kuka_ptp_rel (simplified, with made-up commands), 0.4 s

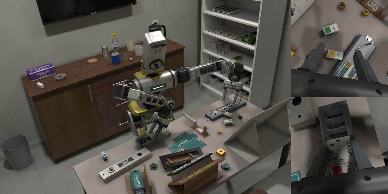R joints 123 18 -120 114 104 -99 -15, 373 -170 47, 9 -60 -79, -99 -14 -1, 44. L joints 96 88 -74 107 -63 82 -34, 404 346 131, 32 -47 -82, -83 -56 0, 56. Torso joints 236. Base. Camera 1563 -636 1084, -80 30 -52, 40 91 -9

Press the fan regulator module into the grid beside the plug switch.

R: PTP_REL {A1 -0.06, A2 -0.17, A3 -0.05, A4 -0.08, A5 0.03, A6 -0.15, A7 0.01}
R: GRIP(61.0)
L: PTP_REL {A1 -0.05, A2 0.07, A3 -0.05, A4 0.08, A5 -0.01, A6 -0.10, A7 -0.03}
